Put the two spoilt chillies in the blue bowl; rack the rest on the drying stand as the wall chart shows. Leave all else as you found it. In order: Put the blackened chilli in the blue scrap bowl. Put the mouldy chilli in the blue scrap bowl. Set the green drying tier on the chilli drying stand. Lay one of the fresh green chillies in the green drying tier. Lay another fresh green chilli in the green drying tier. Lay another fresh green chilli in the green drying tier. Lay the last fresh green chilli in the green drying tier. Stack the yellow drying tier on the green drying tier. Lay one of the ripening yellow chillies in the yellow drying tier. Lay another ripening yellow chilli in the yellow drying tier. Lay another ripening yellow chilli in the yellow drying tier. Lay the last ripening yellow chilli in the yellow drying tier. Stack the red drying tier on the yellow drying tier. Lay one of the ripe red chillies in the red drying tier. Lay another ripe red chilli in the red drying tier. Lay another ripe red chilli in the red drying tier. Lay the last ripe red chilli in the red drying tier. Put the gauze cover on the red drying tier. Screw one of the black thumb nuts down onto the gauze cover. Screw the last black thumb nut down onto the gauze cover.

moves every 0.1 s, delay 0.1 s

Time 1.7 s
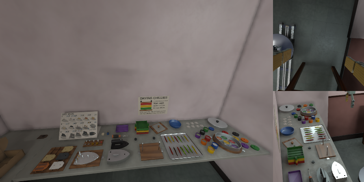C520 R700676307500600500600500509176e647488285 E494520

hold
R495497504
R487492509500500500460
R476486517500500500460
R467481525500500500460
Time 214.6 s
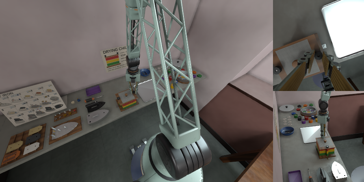C549 R491674402500600500600500490029e504477366 E472549

R500500501500540500500
R500500500500540500500
R500500500500540499500
R500500500500540500500
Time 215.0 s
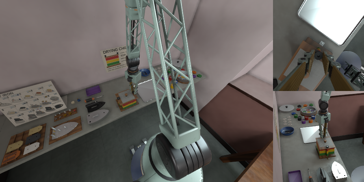C549 R491674402500600500576500435029e504477366 E472549

R500500501500540501500
R500500501500540500500
R500500500500539499500
R500500500500539499500
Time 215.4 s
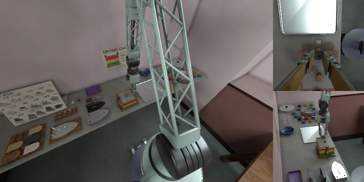C549 R492674402501600500524500403029e504477366 E472549

R500500500500540501500
R500500500501540500500
R500500501500539499500
R500500501500539500500
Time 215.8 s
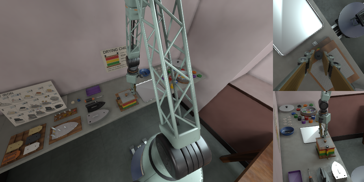C549 R491674402501600500464500407029e504477366 E472549

R500500500501540501500
R500500500501531500500
R500500501500517499510
R500500501500497500507
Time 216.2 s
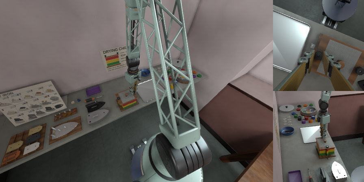C549 R492674402500600500423500437029e504477366 E472549

R500500501500475500500
R500500500500463500500
R499500499500460500500
R500499500500459500500
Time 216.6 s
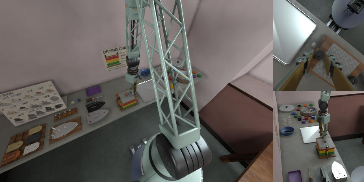C549 R491674402500600500452500412036e504477366 E472549

R500500500500460500500
R501500500500460500500
R500500500500460500500
R500500500500460500500
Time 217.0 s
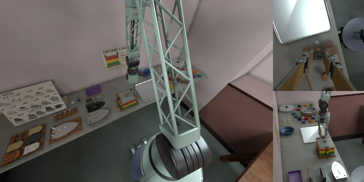C549 R491674402500600500513500401036e503477366 E472549

R500500500500460500500
R500500500500460500500
R500500500499460500500
R500500500499460500500
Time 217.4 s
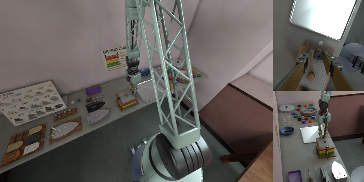C549 R491674402500600500568500427036e503477366 E472549

R500500500500460500500
R500500500500460500500
R500500500500460500500
R500500500500460500500
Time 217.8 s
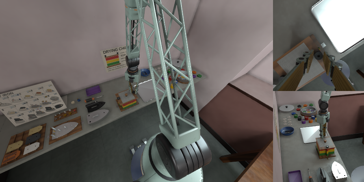C549 R491674402501600500598499480036e503477366 E472549

R500500500500460500500
R500500500500461500500
R500500500499461500500
R500500500499460500500
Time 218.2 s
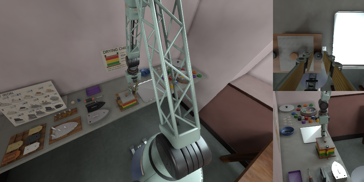C549 R491674402501600500591500541036e503477366 E472549

R500500500500460500500
R500500500500460501500
R500500500500460501500
R500500500500460500500
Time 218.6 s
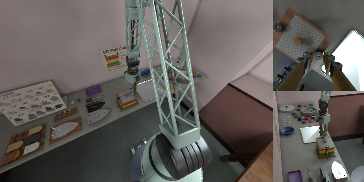C549 R491674402500600500551500586036e504477366 E472549

R500500500500460500500
R500500500500460500500
R501500500500460500500
R500500500500460500500
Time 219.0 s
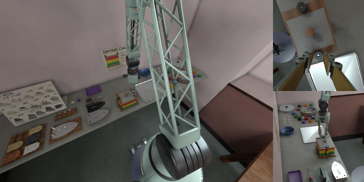C549 R491674402500600500491500600036e503477366 E472549

R500500500500460500500
R500500500500460500500
R500500500500460500500
R500500500500460500500
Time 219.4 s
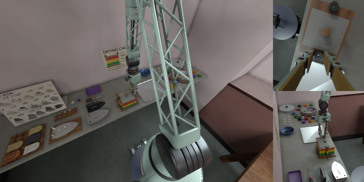C549 R491674402500600500435500576036e504477366 E472549

R500500500500460500500
R500500500500460500500
R500500500500460500500
R500500500500466500500
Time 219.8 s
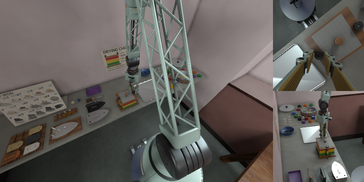C549 R491674402500600500405500530036e503477366 E472549

R500500500500481500500
hold
hold
hold
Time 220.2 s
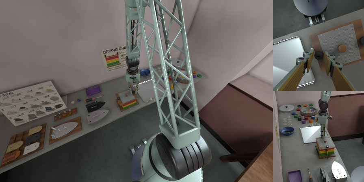C549 R491674402500600500400500498036e503477366 E472549

R500500500500517500484
R500500500500534500500
R500500500500540500500
R500500500500540500500
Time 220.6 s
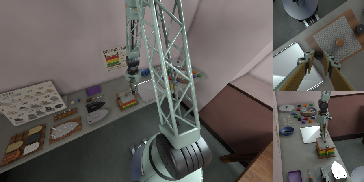C549 R491674402500600500405500531029e503477366 E472549

R500500500500540500500
R500500500500540500500
R500500500500540500500
R499500500500540500500
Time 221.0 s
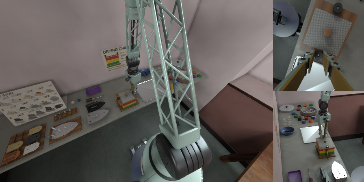C549 R492674402500600500441500580029e504477366 E472549

R499500500500540500500
R499500500500539500500
R500500500500539500500
R499500500500540500500
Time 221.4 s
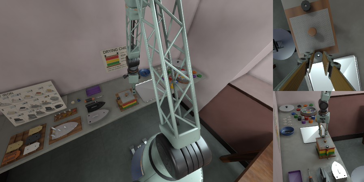C549 R491674402500600500498500600029e504477366 E472549

R499500500500540500500
R499500501500539500500
R499500501500540500500
R499500501500540500500
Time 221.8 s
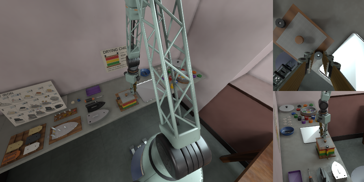C549 R491674402500600499556500583029e504477366 E472549

R499500501500540500500
R499500501500539500500
R500500501501539500500
R500500501501539500500
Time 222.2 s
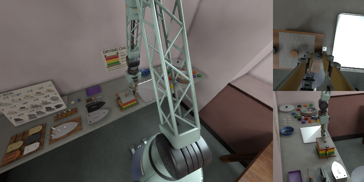C549 R491674402500600499594500535029e504477367 E472549

R500500501500540499500
R499500501500540499500
R500500501500540500500
R500500501501539500500
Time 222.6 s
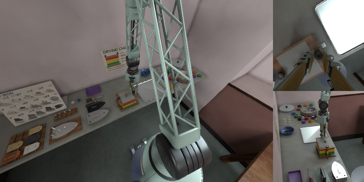C549 R491674402500600500597500474029e503477366 E472549

R500500501500539500500
R500500501500540500500
R500500501500540500500
R500500501501539499500
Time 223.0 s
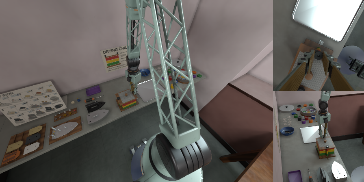C549 R491674402499600499564500423029e504478367 E472549

R500500501501539499500
R500500501500540500500
R500500501500540501500
R500500501500540500500
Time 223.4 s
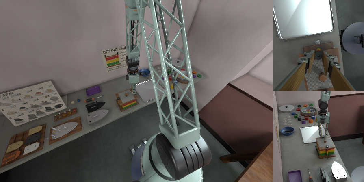C549 R491674402500600499508499400029e503478366 E472549

R500500501500540499500
R500500500501540500500
R500500500501540500500
R500500500500540500500
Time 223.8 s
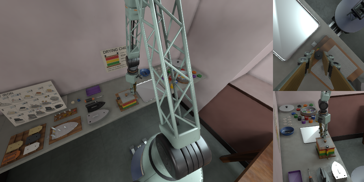C549 R491674402500600500450500414029e503478366 E472549

R500500500500531499500
R500500500501517500510
R500500500501496500507
R500500500500475500500
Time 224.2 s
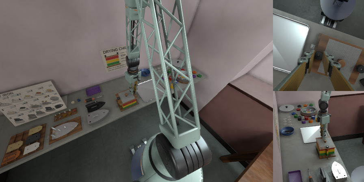C549 R491674402500600500422500437029e503478367 E472549

R500500500500463500500
R501500500500460500500
R500500500500460500500
R500500500500460500500
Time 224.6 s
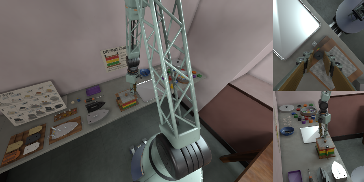C549 R491674402500600500466500406036e503478367 E472549

R500500500500459500500
R500500500500460500500
R500500500500460500500
R500500500500460500500
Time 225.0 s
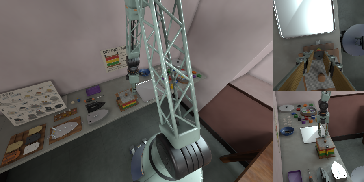C549 R491674402500600500528500404036e503477366 E472549

R500500500500460500500
R500500500499460500500
R500500500499460500500
R500500500500460500500
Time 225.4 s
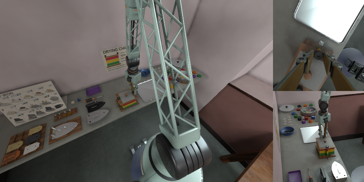C549 R491674402500600500574500432036e503478367 E472549

R500500500500460500500
R500500500500460500500
R500500500500460500500
R500500500500460500500
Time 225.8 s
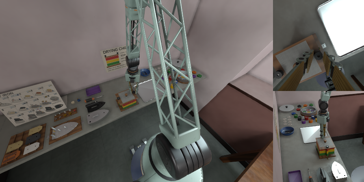C549 R491674402500600500600500496036e503478366 E472549

R500500500500460500500
R500500500500460500500
R500500500500461500500
R500500500500461500500
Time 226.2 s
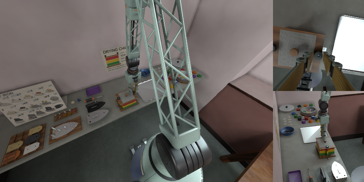C549 R491674402500600500584500555036e503478366 E472549

R500500500500460500500
R500500500500460500500
R500500500500460500500
R500500500499460500500
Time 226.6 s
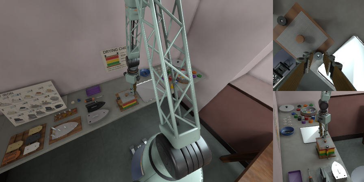C549 R491674402500600500537500593036e503477366 E472549

R500500500499460500500
R500500500500460500500
R500500500500460500500
R500500500500460500500
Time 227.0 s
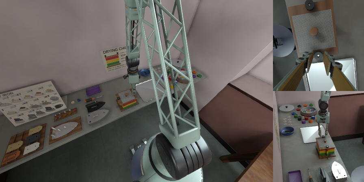C549 R491674402501600500475500597036e503478366 E472549

R500500500500460500500
R500500500500460501500
R500500500500460501500
R501500500500460500500
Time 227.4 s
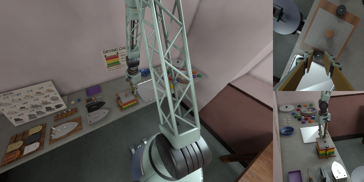C549 R491674402500600500424500564036e503478366 E472549

R500500500500460500500
R500500500500460500500
R500500500500466500500
R500500500500481500500
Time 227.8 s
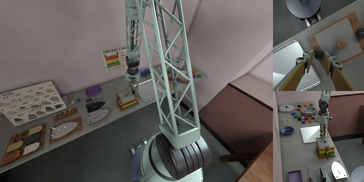C549 R491674402500600500400500509036e503478366 E472549

hold
hold
hold
R500500500500517500484
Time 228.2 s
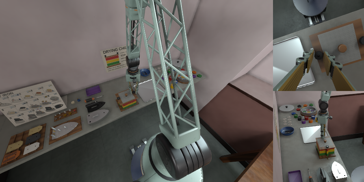C549 R491674402500600500400500498036e504478367 E472549

R500500500500534500500
R500500500500540500500
R500500500500540500500
R500500500500540500500
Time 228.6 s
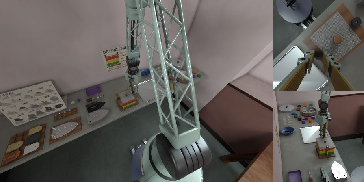C549 R491674402500600500411500546029e504478367 E472549

R500500500500540500500
R499500500500540500500
R499500500500540500500
R499500500500539500500
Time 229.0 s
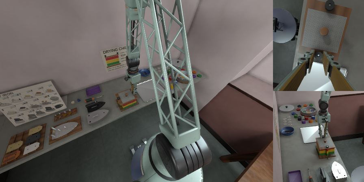C549 R491674402500600500454500589029e503478367 E472549

R499500500500539500500
R499500500500540500500
R499500500500540500500
R499500501500539500500
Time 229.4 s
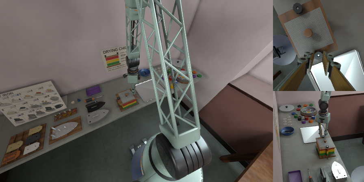C549 R491674402500600500514500599029e503478367 E472549

R499500501500539500500
R499500501500540500500
R499500501501540500500
R499500501501539500500
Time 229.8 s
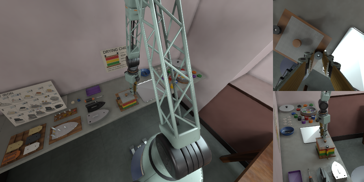C549 R491674402500600499569500573029e503478367 E472549

R499500501500539500500
R500500501500540500500
R500500501501540500500
R500500501501539500500
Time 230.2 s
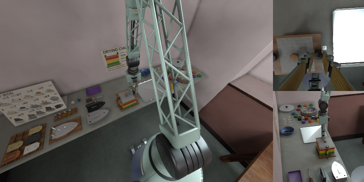C549 R492674402500600499596500527029e504478367 E472549

R500500501500539500500
R500500501500540500500
R500500501500540499500
R500500501501539499500
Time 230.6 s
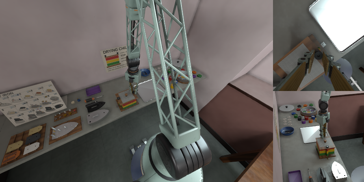C549 R491674402500600499594500467029e504478367 E472549

R500500501500539500500
R500500501500540500500
R500500501500540500500
R500500501501540499500
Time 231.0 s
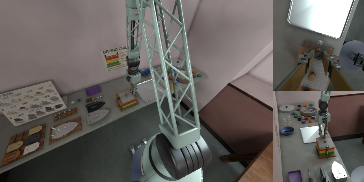C549 R491674402500600499552500414029e504478367 E472549

R500500501500539499500
R500500501500540501500
R500500501500540501500
R501500501500540499500
